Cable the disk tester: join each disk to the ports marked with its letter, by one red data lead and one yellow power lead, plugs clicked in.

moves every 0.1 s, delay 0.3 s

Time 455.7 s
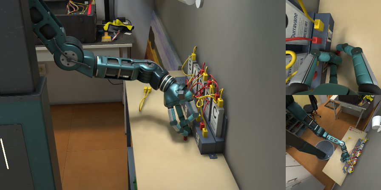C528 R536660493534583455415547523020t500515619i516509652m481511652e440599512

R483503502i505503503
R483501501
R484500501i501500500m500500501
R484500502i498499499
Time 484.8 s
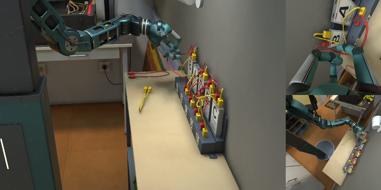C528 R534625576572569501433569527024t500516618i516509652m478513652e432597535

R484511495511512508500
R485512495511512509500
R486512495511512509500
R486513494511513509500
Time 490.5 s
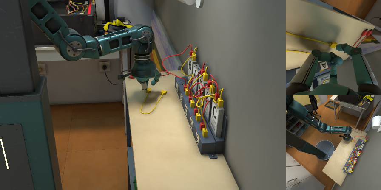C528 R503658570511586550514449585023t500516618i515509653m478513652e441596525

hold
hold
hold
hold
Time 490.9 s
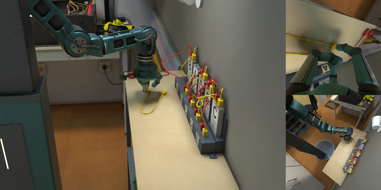C528 R503659570509587549516450585023t500517618i515509653m478513652e443594526

R500500500
hold
hold
hold
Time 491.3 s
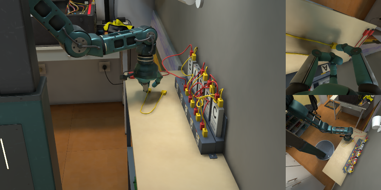C528 R504659570509587549516450585023t500516618i515509653m478513652e443594526

Ri507504500
hold
hold
hold
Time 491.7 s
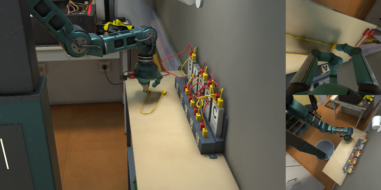C528 R504659570509587549516450585023t500517618i515509653m478513652e443594526

hold
hold
hold
hold
hold
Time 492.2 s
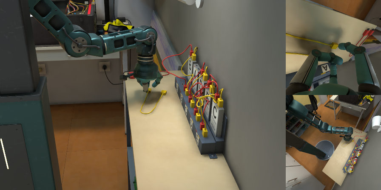C528 R504659570509587549516450585028t500517618i522513653m478513652e443594526

hold
R500506500500501500500
R499512500500502500500
R499513500
R499510500
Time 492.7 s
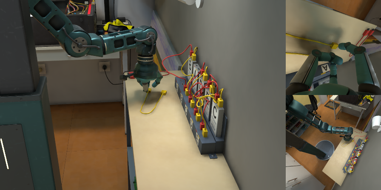C528 R504659570509587549516450585028t500516618i522513653m478513652e443594526

R500506500
R500504500
hold
hold
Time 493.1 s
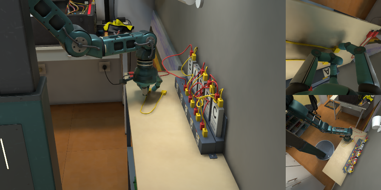C528 R503664570510587549518450585028t500516618i522513653m478513652e443594526

R500500500
hold
Ri491495500m508495500
Ri479488490m519489492
Ri478487488m521488489
Ri478487486m522487486
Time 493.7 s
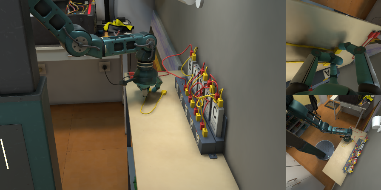C528 R504665570510587549518450585028t500517618i522513653m478513652e443594526

Ri478488486
Rm522488486
hold
hold
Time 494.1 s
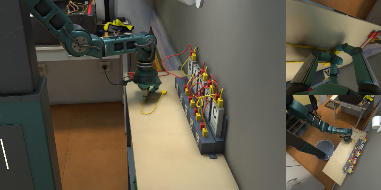C528 R504665570510587549518450585018t500516618i515508651m484509651e443594526

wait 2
R500497500
R500492500499499499500
R500484500496496496500
R500478500492493493500
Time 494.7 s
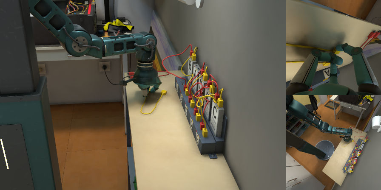C528 R504665570510587549518450585018t500516618i515508651m484509651e443594526

R500473501490490491500
R500471502489488490500
R500469502489487490500
R500469501488487490500
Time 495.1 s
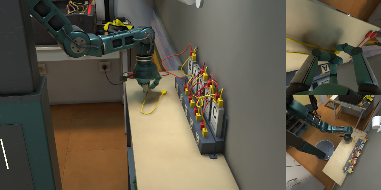C528 R504660570511588546512453587018t500516618i515508651m484509651e441595527

R500469501488487490500
R500469502488488489500
R500470502489488489500
R499470501489488490500
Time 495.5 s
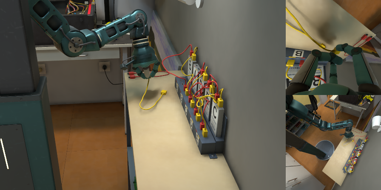C528 R504646570518593532488470595018t500516618i515508651m484509651e438596530

R499470501488487490500
R499470502488487489500
R499470502489488489500
R499470502489488489500
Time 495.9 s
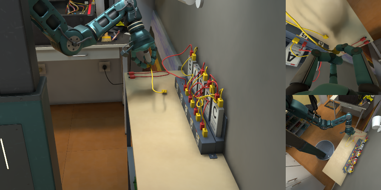C528 R504633570528594520468489594018t500517618i515508651m484509651e435596534

R499470502488487490500
R498470502488487490500
R498470502489488489500
R498470501489488489500
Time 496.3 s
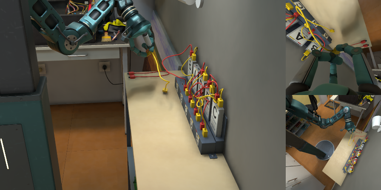C528 R504620570539591510451511586018t500516618i515508651m484509651e431597536

R498471501489487489500
R497471502488487489500
R497471502488488489500
R497470502489488489500
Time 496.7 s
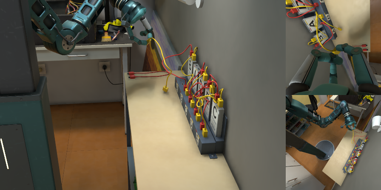C528 R504607571551586503440533572018t500516618i515508651m484509651e427597538

R496471501489487489500
R496471501489487489500
R495471500489488490500
R495471500488488490500
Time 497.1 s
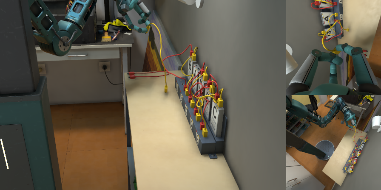C528 R503594571564577500435554553018t500516618i515508651m484509651e424599538

R494474501488487489500
R493476501489487489500
R493480500489487489500
R494484500489488489500
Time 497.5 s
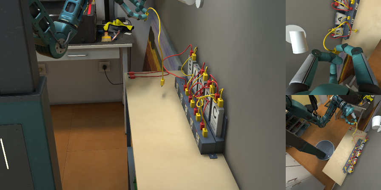C528 R501582572574567500436571530018t500516618i515508651m484509651e421600536

R495489500491490491500
R497493500493492493500
R499498500496495496500
hold
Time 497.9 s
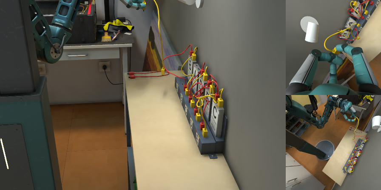C528 R499573572583555505445583506018t500517618i515508651m484509651e417603532

hold
hold
hold
hold
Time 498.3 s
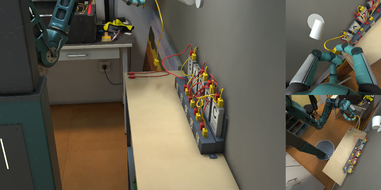C528 R498571572586550508450587496018t500516618i515508651m484509651e415605528

hold
hold
hold
hold
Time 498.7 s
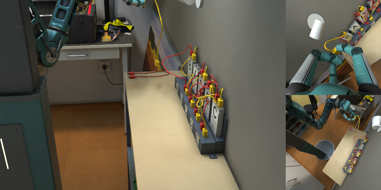C528 R498571572586550508450587496018t500517618i515508651m484509651e415605528

hold
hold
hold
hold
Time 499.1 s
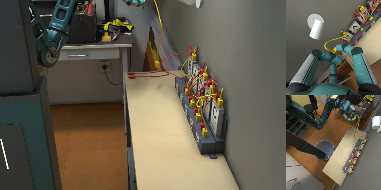C528 R498571572586550508450587496018t500516618i515508651m484509651e415605528

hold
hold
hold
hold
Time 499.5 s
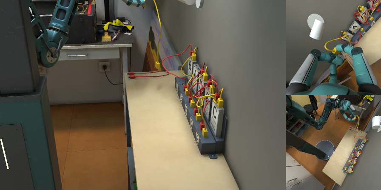C528 R498571572586550508450587496018t500516618i515508651m484509651e415605528

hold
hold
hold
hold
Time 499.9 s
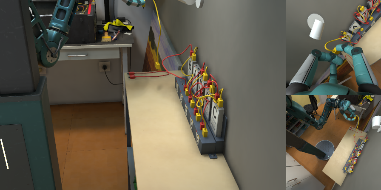C528 R498571572586550508450587496018t500516618i515508651m484509651e415605528

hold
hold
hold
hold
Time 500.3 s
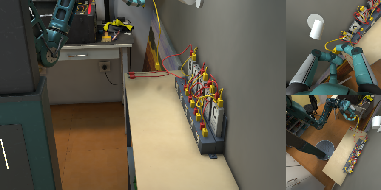C528 R498571572586550508450587496018t500516618i515508651m484509651e415605528

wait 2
R500504500e500504500
R500512500e500512500
R500520500e500519500
R500524501e499522499
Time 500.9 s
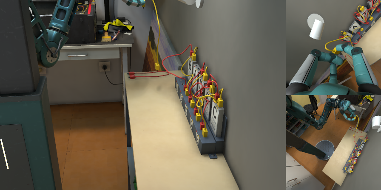C528 R498571572586550508450587496018t500516618i515508651m484509651e415605528

R500523501e499522499
R500518500e501520502
R500509500e502512503
hold
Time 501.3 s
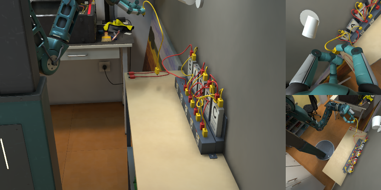C528 R498580572586550508450587496018t500517618i515508651m484509651e414612528

hold
hold
hold
hold
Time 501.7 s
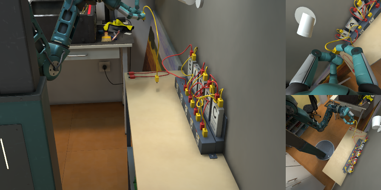C528 R498583572586550508450587496018t500516618i515508651m484509651e415617528

R496500501
R493501502
R489507503
R487515503
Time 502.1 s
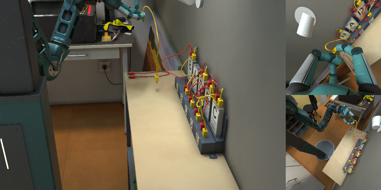C528 R498583572586550507450587496018t500517618i515508651m484509651e415617528

R487524504
R490529503
R495530502
R499529501
